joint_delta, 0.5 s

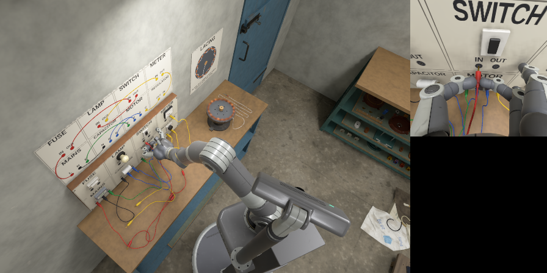R joints -47 36 -18 122 5 -42 115, 649 352 1086, 75 44 -50, 50 -86 0, 5, tips 0 -16 159, 30 93 177, 0 12 161, -30 94 177. Torso joints 886. Base. Camera -119 443 2381, 47 -26 -85, -38 -92 7

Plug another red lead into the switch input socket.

R512558518520626264536495t500511493i500501500m500483490r500501499 B500500500
